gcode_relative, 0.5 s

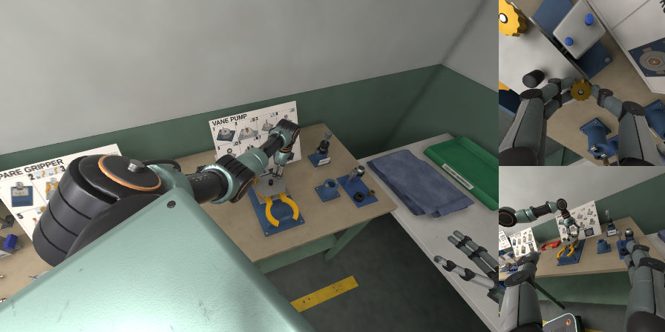R 600 -177 1147, 16 97 -16, 92 -21 -33, 126, tips 0 -75 146, 12 74 147, -12 74 147. L 598 368 970, 0 0 -100, 94 34 0, 23, tips 0 21 145, 12 -19 147, -12 -19 147. Base. Head 46 51. Camera 109 55 1701, 44 45 -77, 72 -70 0

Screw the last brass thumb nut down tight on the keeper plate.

T2 G91 G1 X-1.4 Y0.1 Z-0.7 A0.0 B0.1 C47.4 S36.6
T2 M100 (thumb) 0.0 6.5 0.2
T2 M100 (index) 0.0 -7.3 0.3
T2 M100 (middle) 0.0 -6.3 0.3
